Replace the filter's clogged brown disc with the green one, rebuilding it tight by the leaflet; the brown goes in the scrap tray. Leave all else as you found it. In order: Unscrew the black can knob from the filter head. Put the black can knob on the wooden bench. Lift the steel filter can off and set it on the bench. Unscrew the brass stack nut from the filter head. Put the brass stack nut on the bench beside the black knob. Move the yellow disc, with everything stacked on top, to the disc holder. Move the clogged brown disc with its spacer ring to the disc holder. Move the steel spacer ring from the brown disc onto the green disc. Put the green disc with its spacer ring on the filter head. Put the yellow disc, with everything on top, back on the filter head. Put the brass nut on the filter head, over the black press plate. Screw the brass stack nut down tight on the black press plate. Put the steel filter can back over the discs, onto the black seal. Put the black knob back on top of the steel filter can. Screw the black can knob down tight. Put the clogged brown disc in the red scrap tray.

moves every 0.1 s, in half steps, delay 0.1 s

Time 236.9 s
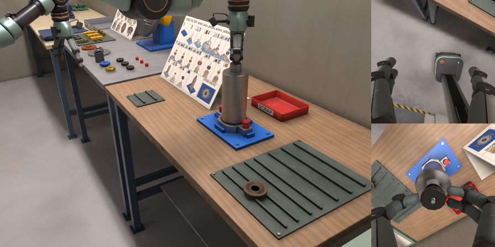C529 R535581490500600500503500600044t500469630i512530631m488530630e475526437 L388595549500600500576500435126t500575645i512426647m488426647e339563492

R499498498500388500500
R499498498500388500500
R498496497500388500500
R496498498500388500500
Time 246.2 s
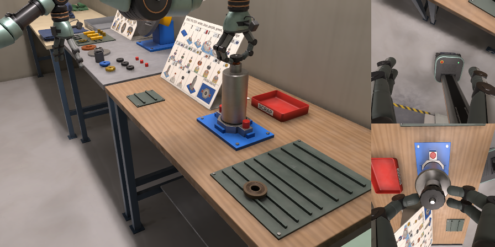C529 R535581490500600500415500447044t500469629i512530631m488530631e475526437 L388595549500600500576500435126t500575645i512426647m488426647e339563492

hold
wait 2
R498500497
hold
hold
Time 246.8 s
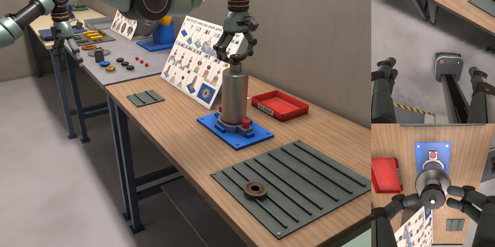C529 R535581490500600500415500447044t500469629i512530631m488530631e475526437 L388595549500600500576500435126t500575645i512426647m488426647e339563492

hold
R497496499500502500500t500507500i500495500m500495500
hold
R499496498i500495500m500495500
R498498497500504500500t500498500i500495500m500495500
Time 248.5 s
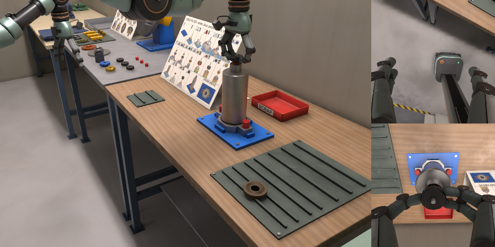C529 R536581490500600500458500591030t500475629i512523630m488522630e475526437 L389595549500600500576500435126t500575645i512426647m488426647e339563492

R494496499500612500500t500512494i500490496
R494496499500610500500t500512495m500491497
R494496499500614500500t500511495i500491497m500492497
R494496499500614500500
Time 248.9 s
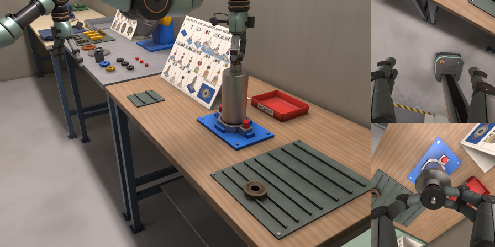C529 R535581490500600500537500593030t500475629i512523630m488522630e475526437 L389595549500600500576500435126t500575645i512426647m488426647e339563492

R496498501500612500500t500510495i500492497
R496498501500614500500
R497496499500612500500
R497498499500614500500
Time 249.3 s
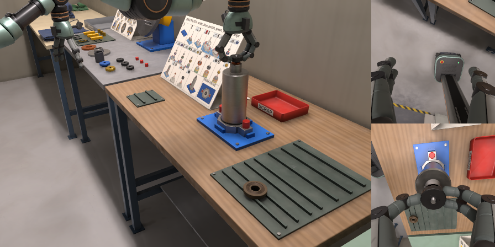C529 R535581490500600500593500536031t500475629i512523630m488522630e476526437 L388595548500600500576500435126t500575645i512426647m488426647e339563492

R497498499500612500500
R497498499500612500500
R497498499500612500500
R497496499500614500500
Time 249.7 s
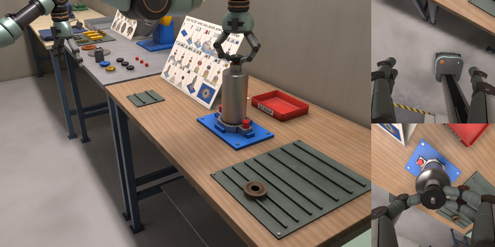C529 R535581490500600500590500456031t500475629i512523630m488522630e476526437 L388595549500600500576500435126t500575645i512426647m488426647e339563492

R497496499500612500500
R497498499500612500500
R497498499500614500500
R499496498500612500500
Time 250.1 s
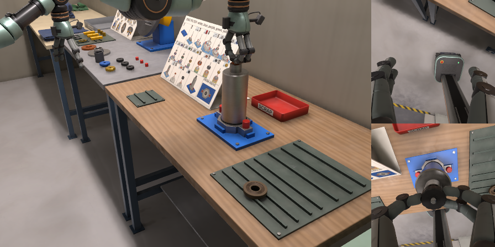C529 R535581490500600500527500404031t500475629i512523630m488522630e475526437 L388595549500600500576500435126t500575645i512426647m488426647e339563492

R498496497500612500500
R498498497500606500500
R498498497500566500500
R498496497500526500500t500509496i500493497m500493498
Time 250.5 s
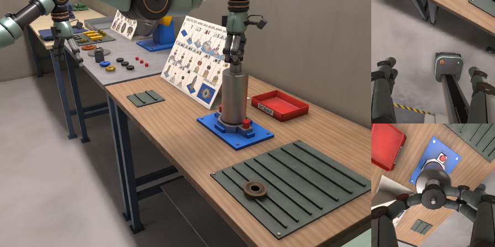C529 R535581490500600500450500413031t500475629i512523630m488522630e475526437 L388595549500600500576500435126t500575645i512426647m488426647e339563492

Rt500508497i500494498m500494499
Rm500495498
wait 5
Rt500504498i500497499m500497499
R498496497500498500500t500501500i500499500m500499500
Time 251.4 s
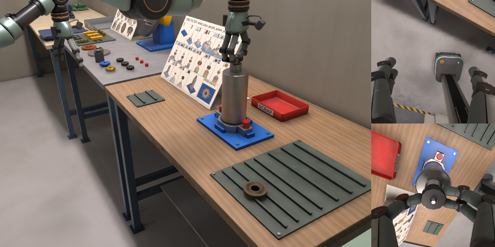C529 R535581490500600500441500419031t500475630i512523631m488523630e476526437 L388595549500600500576500435126t500575645i512426647m488426647e339563492

R498496497500486500500t500498500i500501500m500501500
R498498497500468500500t500497500i500503500m500503500
R498498497500436500500t500496500i500504500m500504500
R498498497502406499500t500495501i500505500m500506500
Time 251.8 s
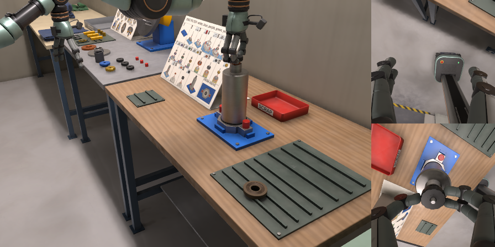C529 R535581490500600500455500410036t500472630i512525631m488525631e476526437 L388595549500600500576500435126t500575645i512426647m488426647e339563492

R498498497502392499500t500497500
R496498498500390500500
R497496499500390500500t500501499m500501500
R497496499500388500500
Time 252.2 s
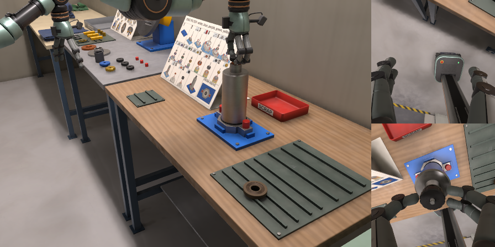C529 R535581490500600500532500405044t500468630i512529631m488530631e476526437 L388595549500600500576500435126t500575645i512426647m488426647e339563492

R498498497500388500500
R498498497500386500500
R496498498500386500500
R496496498500388500500
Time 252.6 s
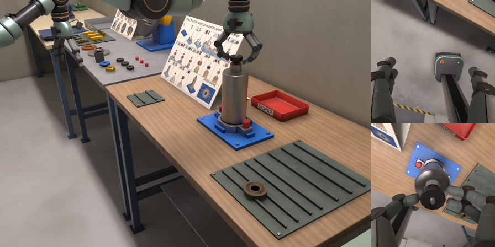C529 R536581490500600500591500459043t500469629i512530631m488530631e476526437 L388595549500600500576500435126t500575645i512426647m488426647e339563492

R496496498500386500500
R498498497500386500500
R498498497500386500500
R498498497500386500500
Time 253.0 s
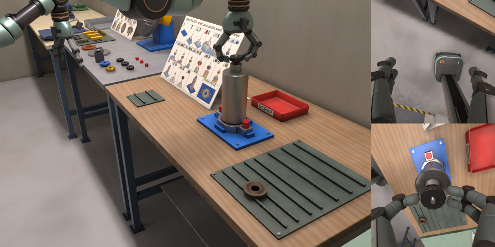C529 R535581490500600500592500539043t500469629i512530631m488530631e476526437 L388595549500600500576500435126t500575645i512426647m488426647e339563492

R498498497500386500500
R496498498500386500500
R496498498500388500500
R496496498500388500500
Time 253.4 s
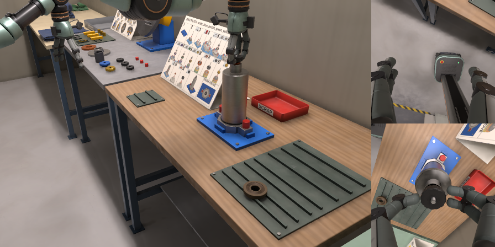C529 R535581490500600500534500594043t500469629i512530631m488530631e475526437 L388595549500600500576500435126t500575645i512426647m488426647e339563492

R499496498500388500500
R499498498500388500500
R498498497500386500500
R498498497500386500500
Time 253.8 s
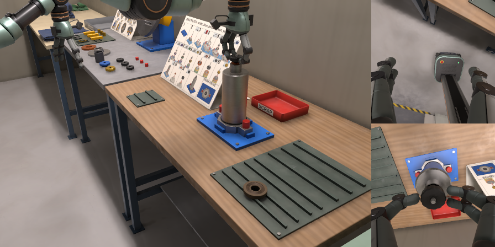C529 R536581490500600500454500589043t500469629i512530631m488530631e475526437 L388595549500600500576500435126t500575645i512426647m488426647e339563492

R498496497500388500500
R497496499500388500500
R497498499500386500500
R496498498500388500500
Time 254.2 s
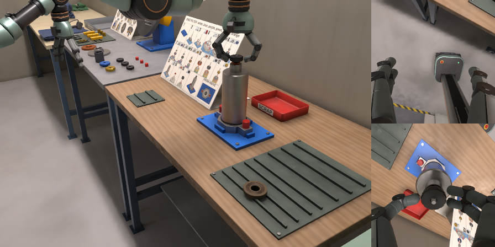C529 R536581490500600500403500526043t500469629i512530631m488530631e476526437 L388595549500600500576500435126t500575645i512426647m488426647e339563492

R496498498500388500500
R498498497500396500500
R498496497500434500500
R498496497500474500500
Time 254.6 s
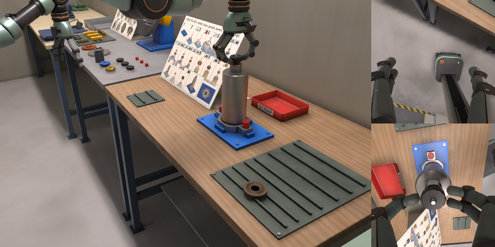C529 R536581490500600500412500452043t500469629i512530631m488530631e476526437 L388595549500600500576500435126t500575645i512426647m488426647e339563492

hold
hold
R497498499t500505500i500495500m500496500
Rt500506500m500495500
R497498499502502499500i500494500m500495500
